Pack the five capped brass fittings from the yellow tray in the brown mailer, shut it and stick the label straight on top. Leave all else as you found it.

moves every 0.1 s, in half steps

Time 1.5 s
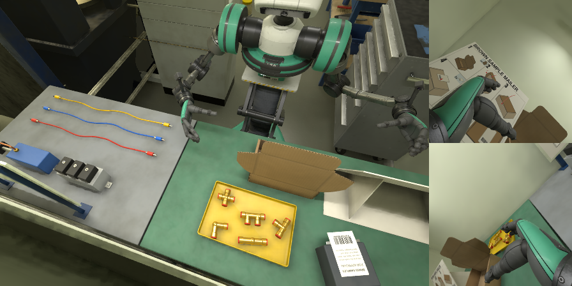C557 R483657375584500445445508417096t515488623i521606624m504606625r487607622l472604602e469692498 L638645351410494457457522588096t515512623i521394624m504394625r487393622l472396602e645695463

hold
R500494500e493490504 L500494500
R501480502e484470509 L501482502e489492491
R501464502498500501500e477448514 L501466502498500501500e483482487
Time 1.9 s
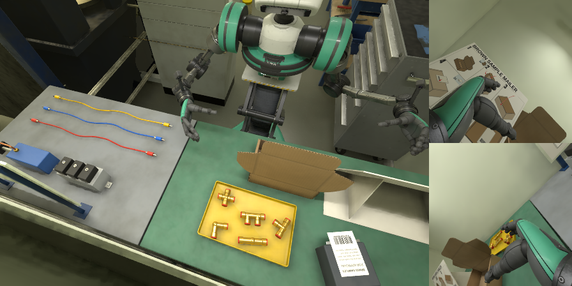C557 R483654375584500445445508417096t515488623i521606624m504606625r487607622l472604602e467690499 L638643352410493458457522588096t515512623i521394624m504394625r487393622l472396602e645695463

R501452502e476434512 L501452504e485470486
R501444502e476428510 L501444502e494462489
R501444502e480432509 L500446500e497458490
R500452500e487438506 L500454500e496460495
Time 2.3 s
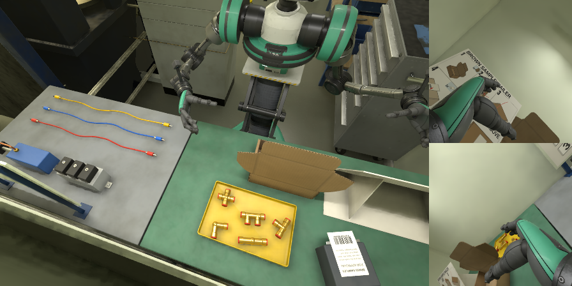C557 R484643376584500445445507417096t515488623i521606624m504606625r487607622l472604602e463676501 L638632352410493458457523587096t515512623i521394624m504394625r487393622l472396602e643688460

R500460500e492444507 L500458500e495460497
R500460500e494446506 L500460500e495460497
R500458500e493444504 L499458498e496460495
R499458498e491444505 L500458500e497458497
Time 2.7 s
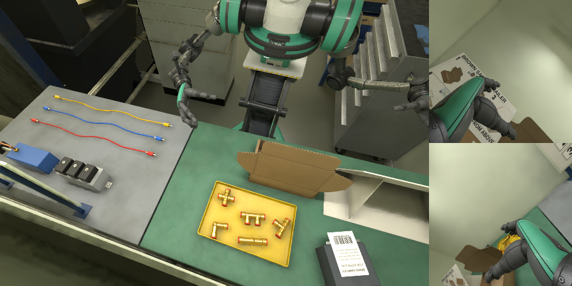C557 R484634376584500445445507417096t515488623i521606624m504606625r487607622l472604602e461665502 L638623352410493458457523587096t515512623i521394624m504394625r487393622l472396602e642679460

R497460499e493444504 L500460500e495458497
R500462500e492444507 L497460499502500499500e495458497
R500466500502500499500e494444506 L497464499e492460496
R499478498e496450506 L499476498e489464499
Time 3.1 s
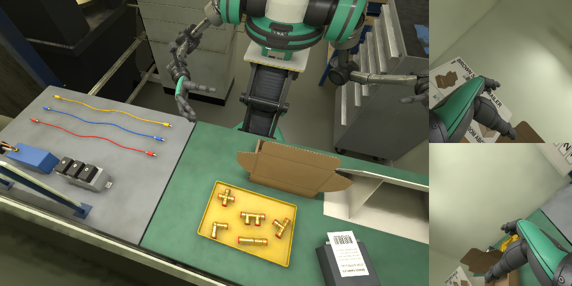C557 R483627375584500445445508417096t515488623i521606624m504606625r487607622l472604602e459653503 L637615352410493458457522588096t515512623i521394624m504394625r487393622l472396602e641671459

Re496470506 Le489482499
hold
hold
hold
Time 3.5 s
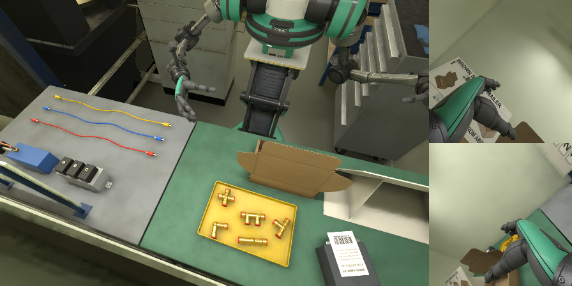C557 R483627375584500445445508417096t515488623i521606624m504606625r487607622l472604602e459650504 L638615351410493457457522588096t515512623i521394624m504394625r487393622l472396602e639669459

hold
L496492499508500487500
L491490497517500476500
L487488494521500468500
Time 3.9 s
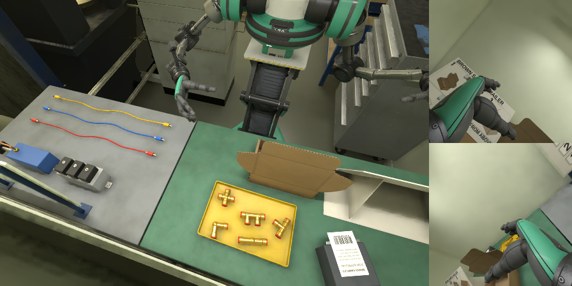C557 R483627375584500445445508417096t515488623i521606624m504606625r487607622l472604602e459650503 L636615351410506457459520589096t515512623i521394624m504394625r487393622l472396602e645667459

L487488494521500468500
L487486492521498468500
L487488492521498468500
L485488492521500468500
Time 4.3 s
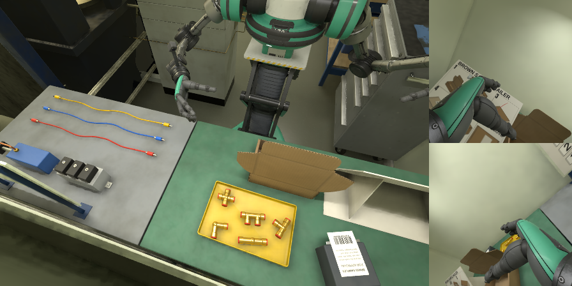C557 R483627375584500445445508417096t515488623i521606624m504606625r487607622l472604602e459650504 L634614349415533460463515592096t515512623i521394624m504394625r487393622l472396602e659659457

L485488492521500468500
L487488492521500468500
L487488492521500468500
L485488492522500470500
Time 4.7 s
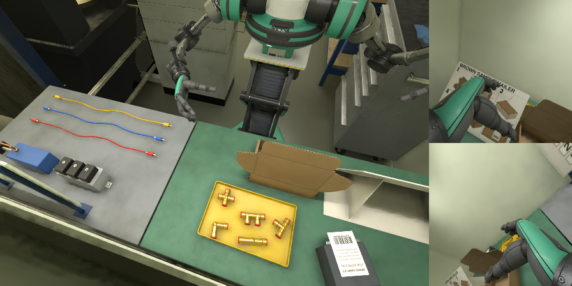C557 R483627375584500445445508417096t515488623i521606624m504606625r487607622l472604602e459650504 L631612348424556467465509593096t515512623i521394624m504394625r487393622l472396602e670647450

L482488491522500470500
L482490491521500468500
L482490489521502468500
L477488486522502470500
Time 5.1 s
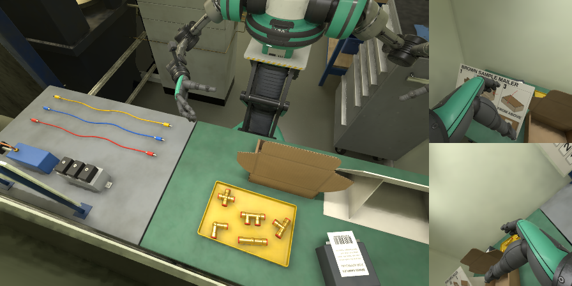C557 R483627375584500445445508417096t515488623i521606624m504606625r487607622l472604602e459650504 L628611346439576477467501594096t515512623i521394624m504394625r487393622l472396602e679633441

L474486485521502472500
L482490491513502481500
L492496496
hold
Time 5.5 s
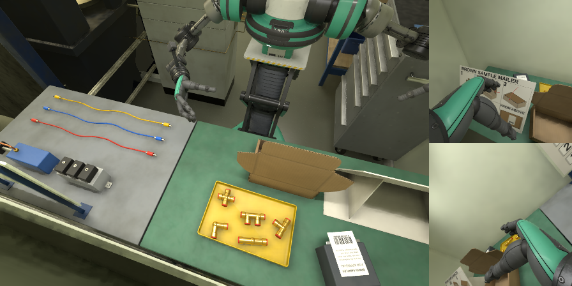C557 R483627375584500445445508417096t515488623i521606624m504606625r487607622l472604602e459650503 L625610345447583484468497595096t515512623i521394624m504394625r487393622l472396602e682621434

L501498502500500500500
hold
L500498500
hold
hold
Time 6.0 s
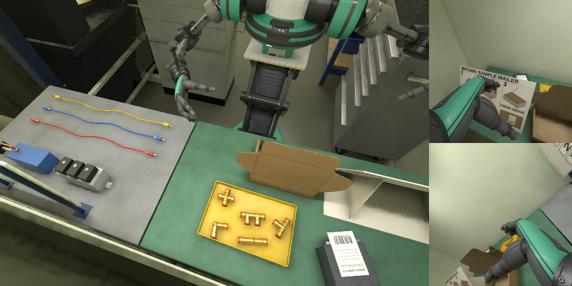C557 R483627375584500445445508417096t515488623i521606624m504606625r487607622l472604602e459650504 L625610345447584484468497595096t515512623i521394624m504394625r487393622l472396602e682620434

B503499496
B510496486
B520491472
B529487459
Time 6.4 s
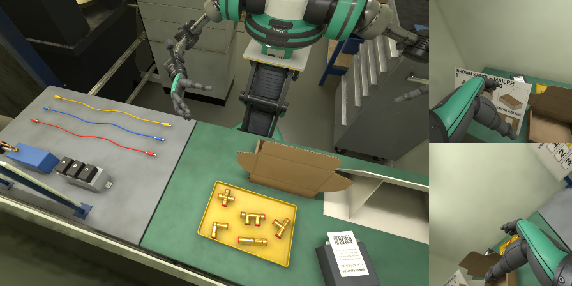C557 R478626376581500442442508419096t515488623i521606624m504606625r487607622l472604602e457650505 L619610341446583486471498596096t515512623i521394624m504394625r487393622l472396602e677621426

B535484451
B536484449
B533485454
B526488463
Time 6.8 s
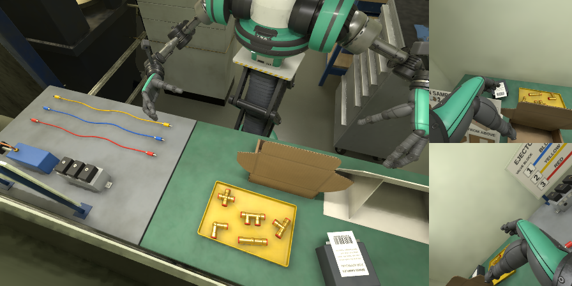C557 R451627377573500431432509428096t515488623i521606624m504606625r487607622l472604602e450650509 L586611322446584494485497599096t515512623i521394624m504394625r487393622l472396602e657620401

B517492476
hold
R507496505
hold
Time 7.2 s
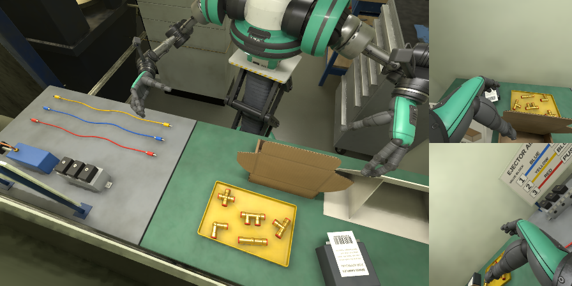C557 R444627380570500428429508430096t515488623i521606624m504606625r487607622l472604602e448650510 L576610319445584496489497599096t515512623i521394624m504394625r487393622l472396602e651620394

hold
hold
hold
hold
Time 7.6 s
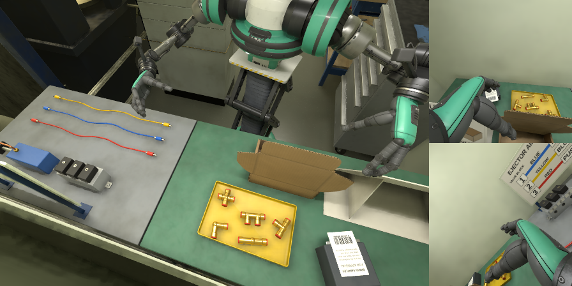C557 R444627380570500428429508430096t515488623i521606624m504606625r487607622l472604602e448650510 L576610319445584496489497599096t515512623i521394624m504394625r487393622l472396602e650620394

hold
hold
hold
hold
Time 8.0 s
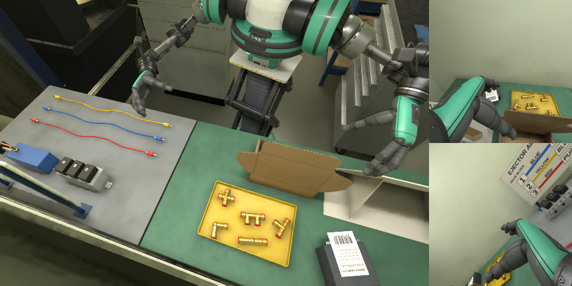C557 R445626380570500428429508430096t515488623i521606624m504606625r487607622l472604602e448650510 L577610319445583496489497599096t515512623i521394624m504394625r487393622l472396602e651620394

Ri499500500m500496500
Ri497500500m500476497r500484501l500495502
Ri496500500m501450480r500456492l502471507
Ri495500500m502446456r502438465l506442491
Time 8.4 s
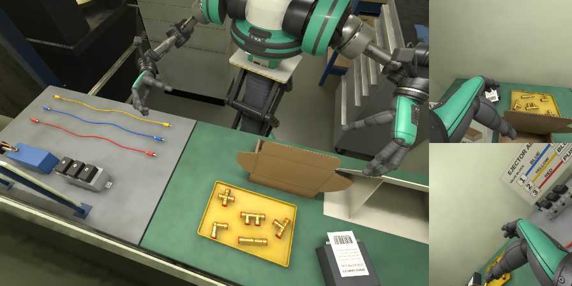C557 R444627380570500428429508430089t515488623i518606624m504578620r487586622l472594606e448650510 L577610319445584496489497599096t515512623i521394624m504394625r487393622l472396602e651620394

Rm502466457r503453448l507442463
Rm501488474r502479458l505468455
Rr501497481l501493470
Rm500499495l500501487
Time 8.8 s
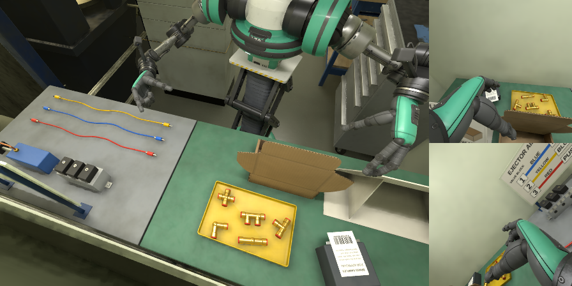C557 R444627380570500428429508430072t515488623i515605624m506544578r490539570l479538565e448650510 L577610319445584496489497599096t515512623i521394624m504394625r487393622l472396602e651620394

Rr500500498
Rr500501496
R503494498497500495500
R509484495494498485500r500500498e500502496
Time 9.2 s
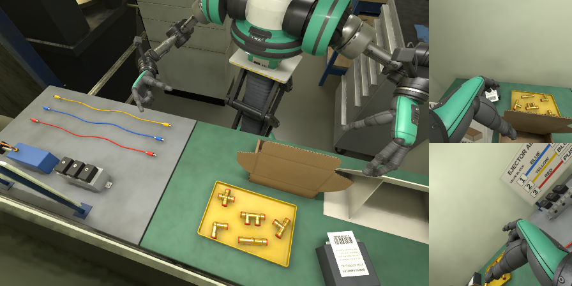C557 R445626380570499428429508430072t515488623i515605624m506544574r490540567l479539560e448650510 L577610319445583496489497599096t515512623i521394624m504394625r487393622l472396602e651620394

R514470492490496476500e498500492
R517458490486496464500e497500490
R519448489483494452500e500504484
R518442487481492439500e498506480
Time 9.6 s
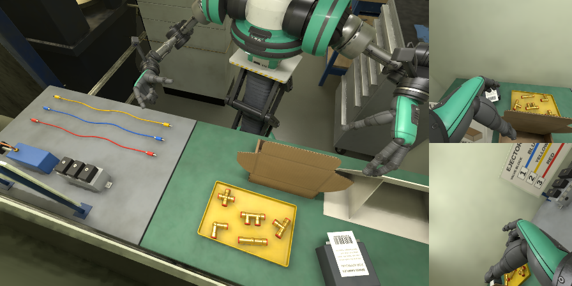C557 R448618378569476432434519427072t515488623i515605624m506544574r490540566l479539560e447650508 L577610319445584496489497599096t515512623i521394624m504394625r487393622l472396602e651620394

R515436486479490429500e499506478
R510434485480490419500e498508473
R503438485482488409500e499506470
R496450481486484400500e500506468
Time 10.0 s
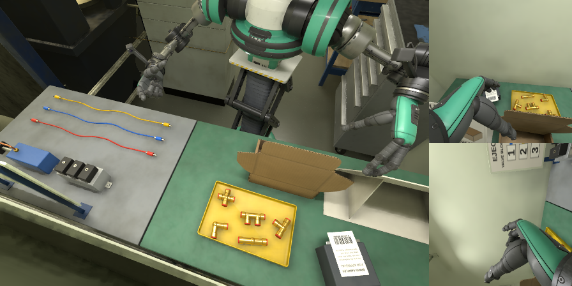C557 R449603375548434442457540419072t515488623i515605624m506544574r490540566l479539560e447651503 L577610319445584496489497599096t515512623i521394624m504394625r487393622l472396602e651620394

R490466476491482394500
R491486468496482389500
R494508462503482385500e497504460
R504530456510480383500e499502459
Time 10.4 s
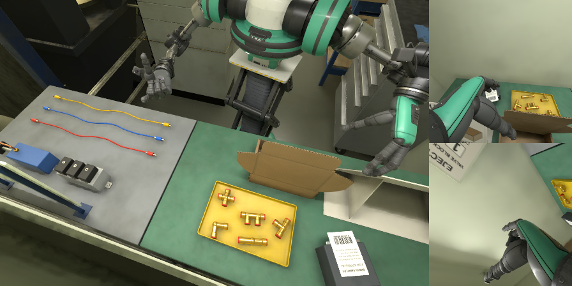C557 R445599369493415448506552415072t515488623i515605624m506544574r490540566l479539560e447652495 L577610319445584496489497599096t515512623i521394624m504394625r487393622l472396602e651620394

R519554449519478382500
R540574449528476384500
R561592453535476389500
R583602463544478396500
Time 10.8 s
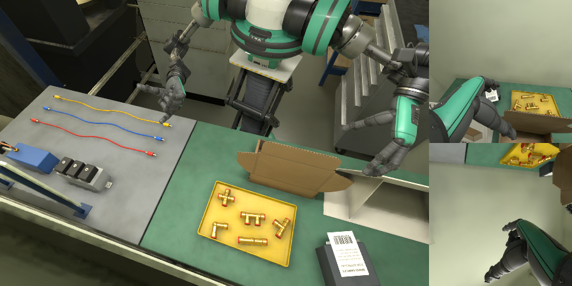C557 R451614358446454430558539429072t515488623i515605624m506544574r490540566l479539560e447652487 L577610319445584496489497599096t515512623i521394624m504394625r487393622l472396602e651620394

R602606476550480404500e493490460
R618604492555480412500e491486461
R623600509559480422500e492484463
R624592525560482433500e494486466
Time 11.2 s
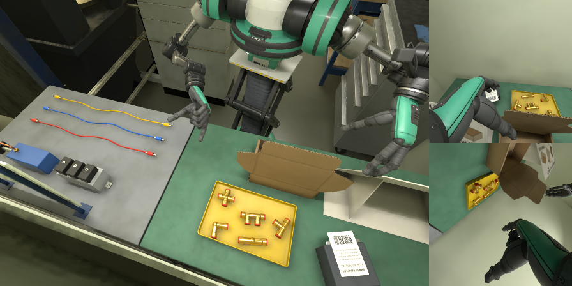C557 R473638356447519417585516450072t515488623i515605624m506544574r490540566l479539560e446650479 L577610319445584496489497599096t515512623i521394624m504394625r487393622l472396602e651620394

R618580540559484442500e495486468
R608568550556484453500e496488473
R595554556552486463500e497488474
R579544556547488470500e497490479
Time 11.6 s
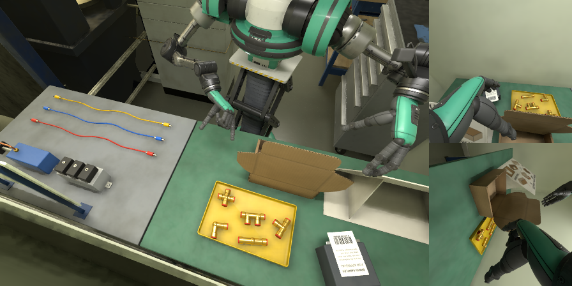C557 R497655366470565430593503463072t515488623i515605624m506544574r490540566l479539560e446648473 L577610319445584496489497599096t515512623i521394624m504394625r487393622l472396602e651620394

R562532552541490479500e498490480
R548524544532492484500e498492485
R533514532523494489500
R517508518513496495500
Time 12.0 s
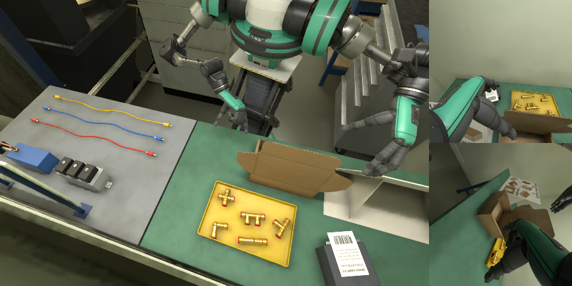C557 R508661376482582446595500469072t515488623i515605624m506544574r490540566l479539560e445647470 L577610319445583496489497599096t515512623i521394624m504394625r487393622l472396602e651620394

R507502508505498497500
hold
hold
hold
hold
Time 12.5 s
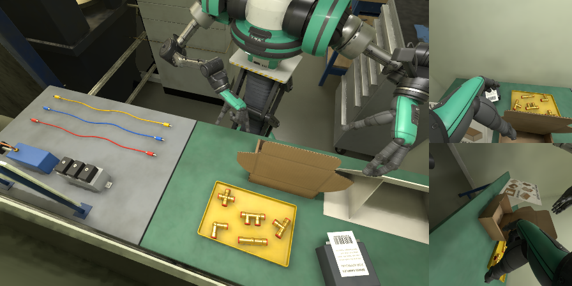C557 R509662377484584448595500469072t515488623i515605624m506544574r490540566l479539560e446647470 L577610319445583496489497599096t515512623i521394624m504394625r487393622l472396602e651620394

hold
R536500474489500497500t500503501i500491502
R574502448479502496500t500508502i500486502
R597504432485506502500t500511501i500484501
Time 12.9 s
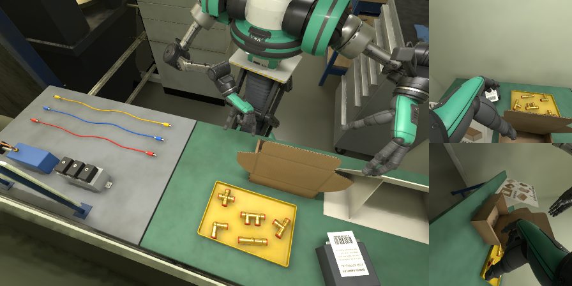C557 R518662370484580442595496469061t515493625i515594626m506544574r490540566l479539560e450649466 L576610320445584496489497599096t515512623i521394624m504394625r487393622l472396602e651620394

R596508430498508508500t500512501i500488500
R585526435510502506500t500510500i500490500
R567546447516494500500t500510500i500495500
R536538470512494497500t500510500i500497500
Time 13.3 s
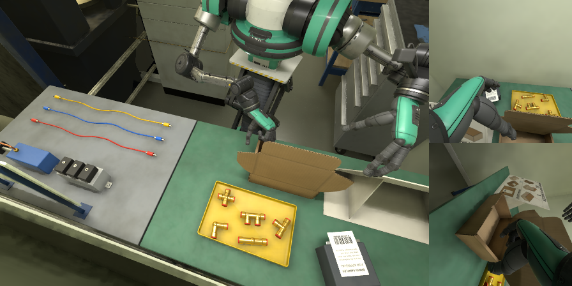C557 R533669358482584448595501468041t515507625i515583626m506544574r490540566l479539560e464650450 L577610319445584496489497599096t515512623i521394624m504394625r487393622l472396602e651620394

R513514490t500506500i501492499m500500499r500501499l500501499
Rt500498500i500499500m501500500r500501500
Rt500501499m501500500
R499504498t500500499i500498500m500500501
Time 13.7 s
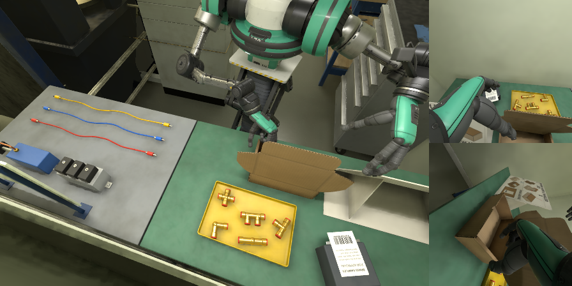C557 R534669358483584448595501469037t515510624i515581625m507544574r490541566l479539559e466650448 L577610320445584496489497599096t515512623i521394624m504394625r487393622l472396602e651620394

R492520491t500507500i500490500m499500500
R485540486t500511500i500488500
R481550483t500512500i500488500
R481548483t500511500i500488500
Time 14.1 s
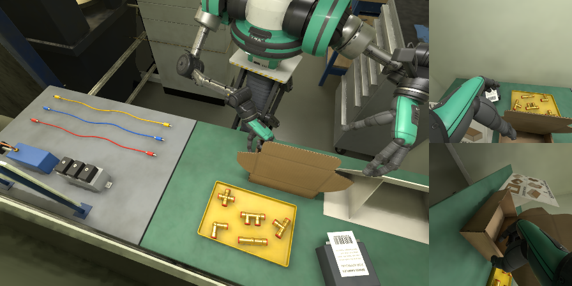C557 R531677355483584449595501469019t515521624i515567626m506543574r490541566l479540559e466651450 L577610319445583496489497599096t515512623i521394624m504394625r487393622l472396602e651620394

R486532487t500510500i501488500
Rt500510500i500494500
Rt500511500i500496500
R497496502t500503499i500495499
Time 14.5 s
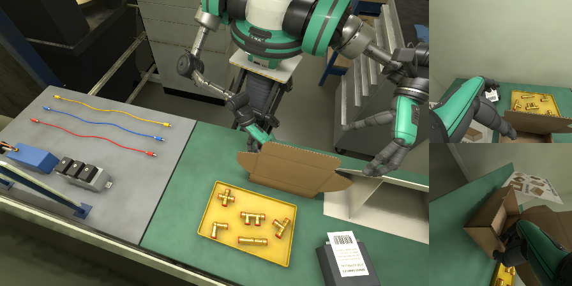C557 R530680354483584448595501469003t515533625i516558626m506543574r490541566l479540559e466652450 L577610319445583496489497599096t515512623i521394624m504394625r487393622l472396602e651620394

R477496511t501512496i503484495m500500498r500500498l500500499
R453496523t500503500i500499500m501500500r500499500l500500501
R431498533t500507499i500496499l501500500
R422498536500498500500t501515496i502488495m500500498r500500498l501500498
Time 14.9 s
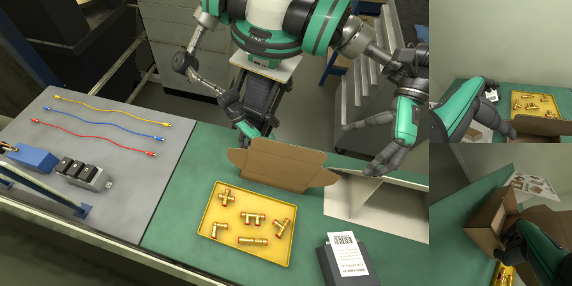C557 R520680359483584448595500469000t515535624i516556626m507543574r490540566l479540559e460652456 L577610319445583496489497599096t515512623i521394624m504394625r487393622l472396602e651620394

R415498538t502518493i504481492m500500497r500500497
R417500537t501512495i502486494m500500497r500500497
R417500537t499510496i498488495m500500497r500500497l500500498
R417500537t498510497i495489496m500500497r500500497l500500498
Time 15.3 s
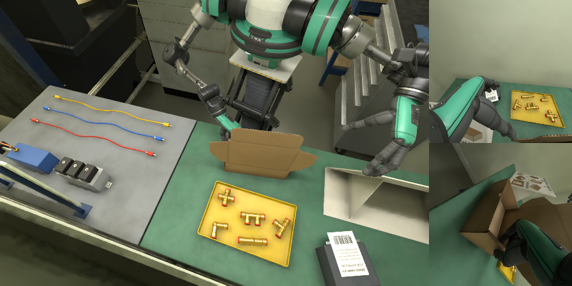C557 R503679366483584448595500470000t514535624i516554625m507544569r490540562l479540556e449649467 L577610319445583496489497599096t515512623i521394624m504394625r487393622l472396602e651620394

R415500538500498500500t502513496i501489496m500500497r500500497l500500498
R415500538t503514496i502488496m500500497r500500497l500501498
R415498538t503512497i502489496m500500497l500501498
R415500538t503510497i502491497m500500497r500501498l500501498
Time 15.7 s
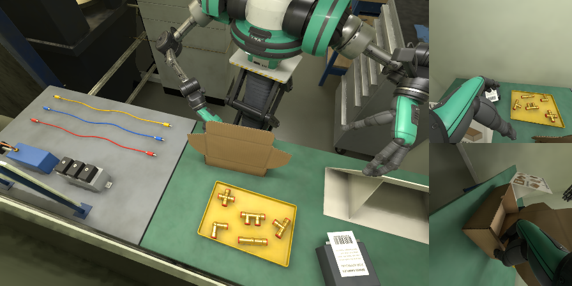C557 R485679374484584448596500470000t515535624i516555625m507544566r490540559l479541553e441644480 L577610319445583496489497599096t515512623i521394624m504394625r487393622l472396602e651620394

R417500537t502508498i501492497m500500497l500501498
R417500537t502506498i501494498m500501498r500501499
R419500536502498499500t501504499i500496499m500501500r499502500
R424502533i500497499m500500503r499501501l501499502
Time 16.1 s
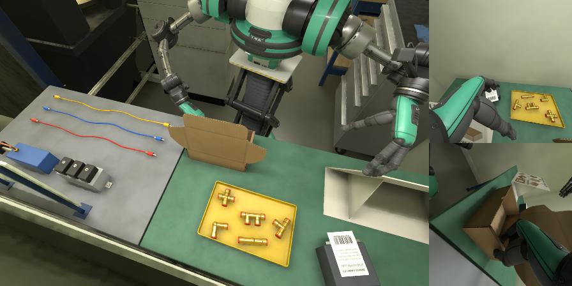C557 R469679381485584448596500471001t516534624i516556626m507545564r490542558l478541552e436638491 L577610319445583496489497599096t515512623i521394624m504394625r487393622l472396602e651620394

R454504520t501503499m500499504r500500502
R481506507501500502500i500497499m500499504r500499503l500499503
R499504498t501502499m500500503r500500503l500499503
Rt501504499i501496498r500500502
